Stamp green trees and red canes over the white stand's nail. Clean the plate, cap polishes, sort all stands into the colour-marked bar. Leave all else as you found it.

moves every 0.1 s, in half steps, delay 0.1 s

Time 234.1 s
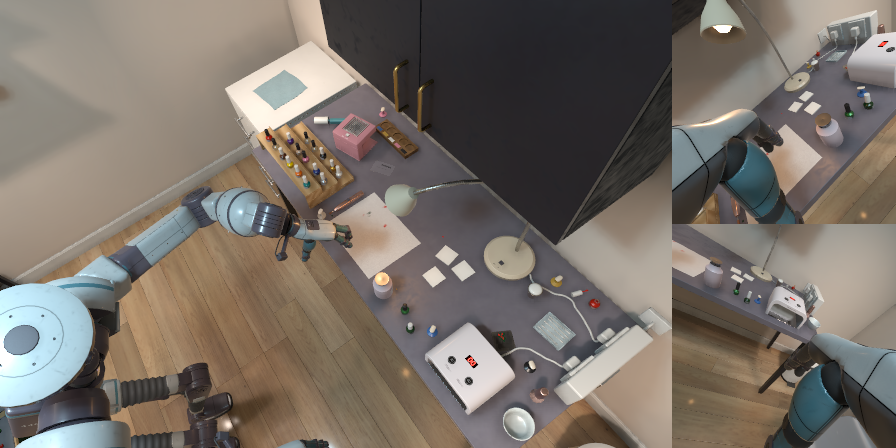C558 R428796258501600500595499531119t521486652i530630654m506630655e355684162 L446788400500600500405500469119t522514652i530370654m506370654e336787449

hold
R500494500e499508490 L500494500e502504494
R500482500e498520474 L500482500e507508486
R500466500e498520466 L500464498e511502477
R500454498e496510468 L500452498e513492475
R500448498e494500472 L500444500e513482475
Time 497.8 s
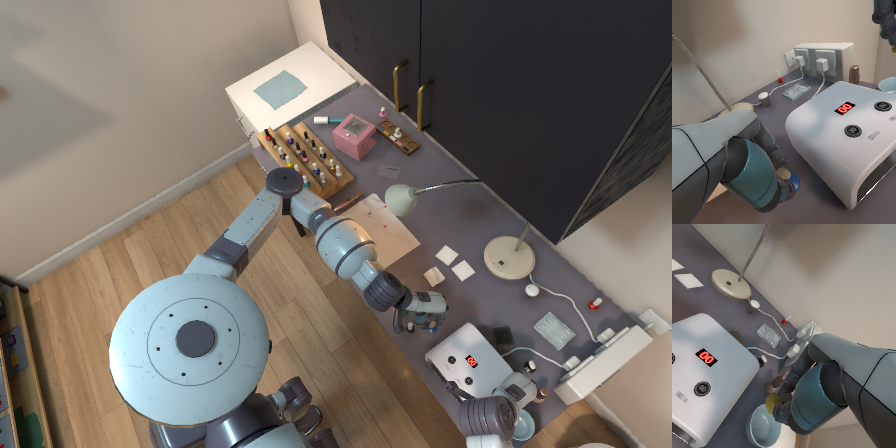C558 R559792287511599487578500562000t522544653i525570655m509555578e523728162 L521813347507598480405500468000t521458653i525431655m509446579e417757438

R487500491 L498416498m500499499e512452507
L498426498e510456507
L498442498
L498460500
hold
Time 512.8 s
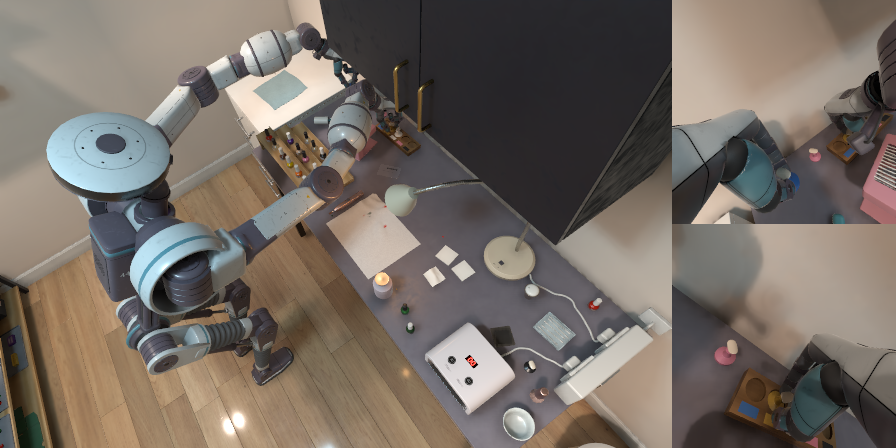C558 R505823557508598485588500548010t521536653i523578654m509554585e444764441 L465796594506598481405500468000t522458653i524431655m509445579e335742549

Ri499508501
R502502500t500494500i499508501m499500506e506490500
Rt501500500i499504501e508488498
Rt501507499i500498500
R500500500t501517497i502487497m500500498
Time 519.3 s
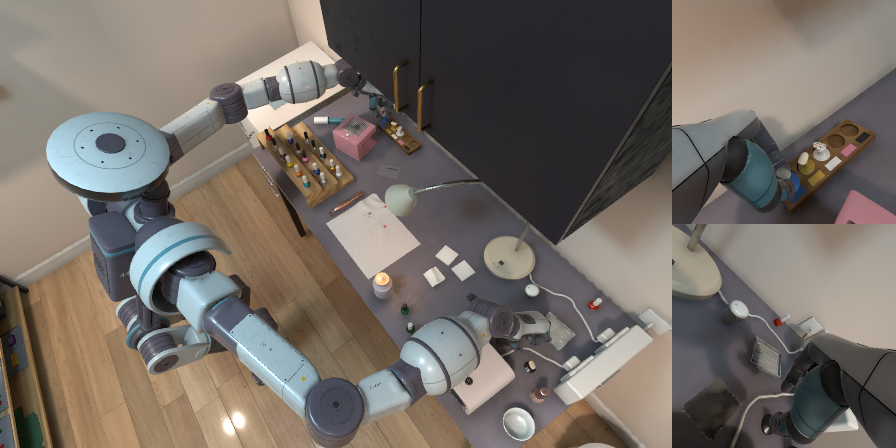C558 R587815327513594468595497531019t521531653i523585655m508555593e461733276 L497819566507598480405500468000t522458653i524431655m509445579e361753535

R512498469498500504500
hold
hold
hold
L502500502
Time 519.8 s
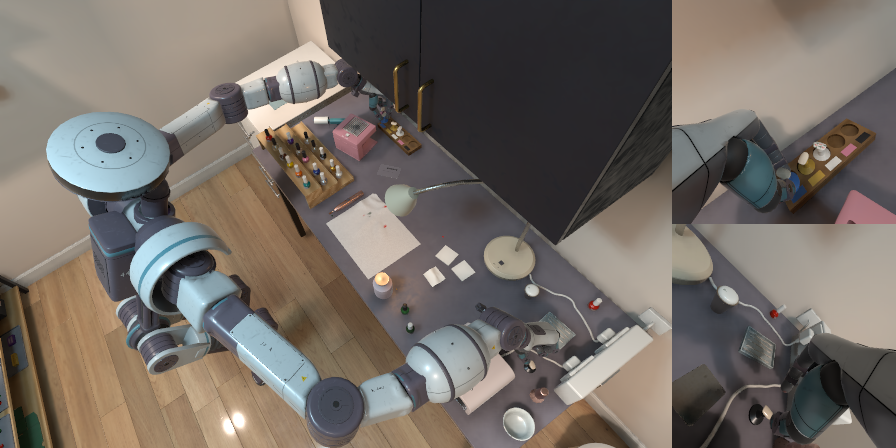C558 R589814322511594468595500532019t521531653i523585655m508555593e461733277 L497820566507598480405500468000t522458653i524431655m509445579e361753535

L508504504
L512508507
L517512509
L515512511
L510514505
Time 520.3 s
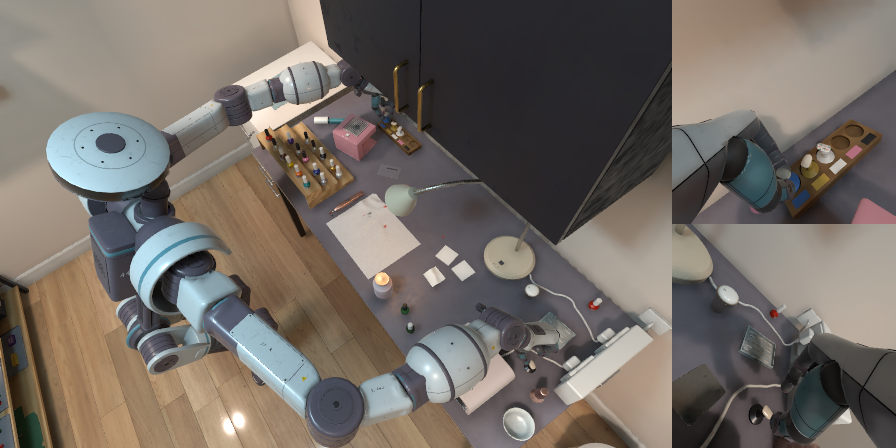C558 R589814322511594468595500532019t521531653i523585655m508555593e461733277 L500821568507598480405500468000t522458653i524431655m509445579e365753532

L504516504
L500514500
L500510500
L500508500
L500506500
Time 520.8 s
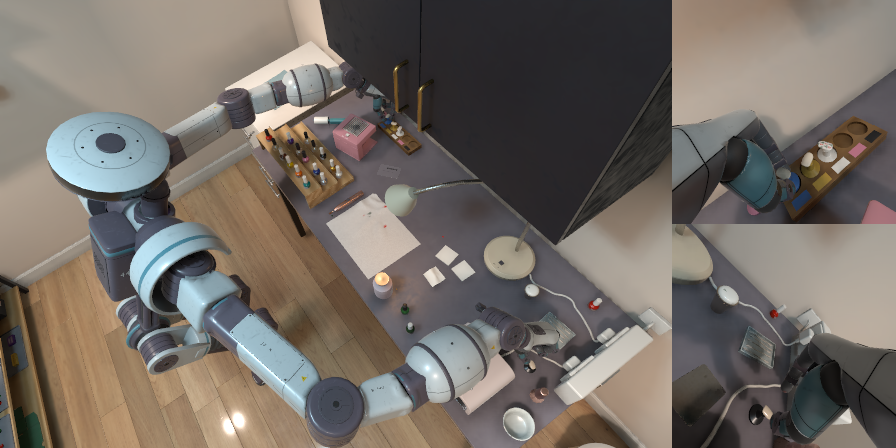C558 R589814322511594468595500532019t521531653i523585655m508555593e461733277 L501825569507598480405500468000t522458653i524431655m509445579e368755530

L500504500
L500504500
L500504500
hold
hold
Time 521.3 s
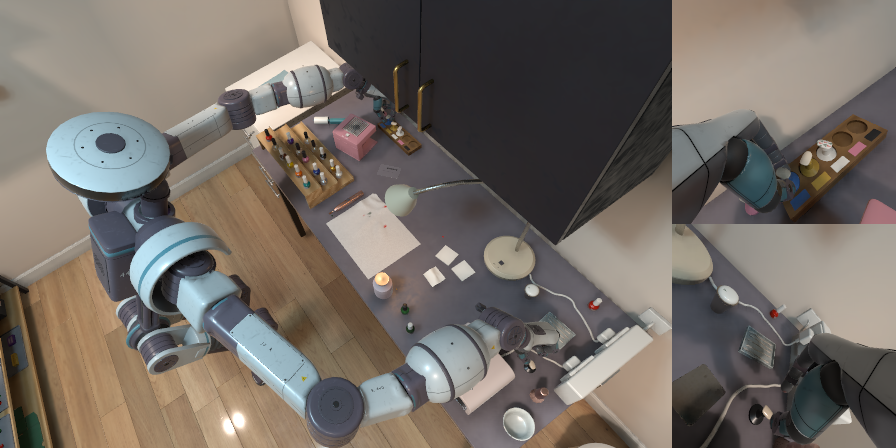C558 R589814322511594468595500532019t521531653i523585655m508555593e461733277 L501826568507598480405500468000t522458653i524431655m509445579e369756529

hold
L500502500
L500504500
hold
hold
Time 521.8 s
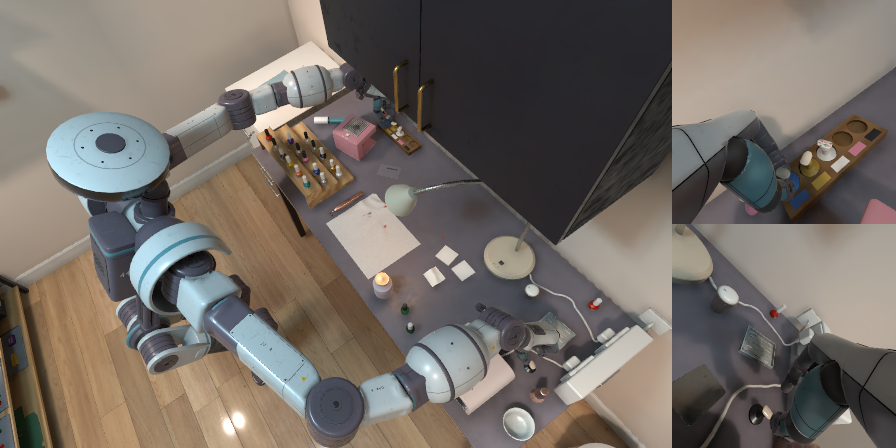C558 R589814322511594468595500532019t521531653i523585655m508555593e461733277 L501826568507598480405500468000t522457653i524431655m509445579e369756529

R502500500
L498502502
hold
L500502498
hold
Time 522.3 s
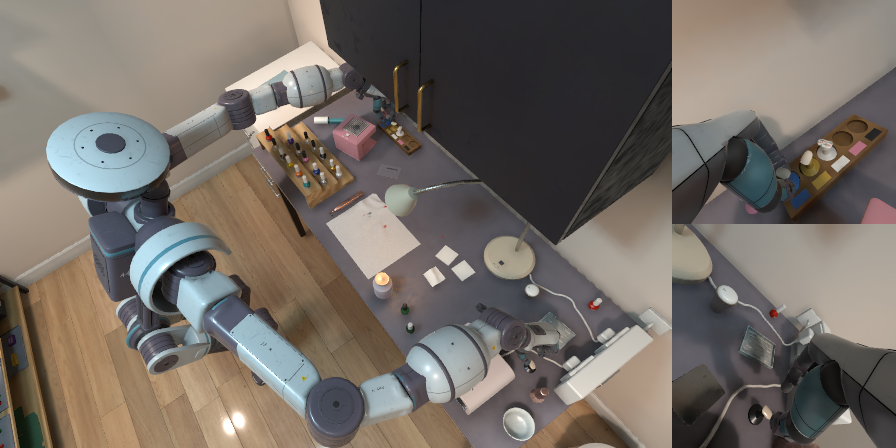C558 R589814322511594468595500532019t521531653i523585655m508555593e461733277 L501826569507598480405500468000t522457653i524431655m509445579e369756529

L500502500
hold
hold
R496516498t500501500 L500500502
R494532496i499499500 L502498502
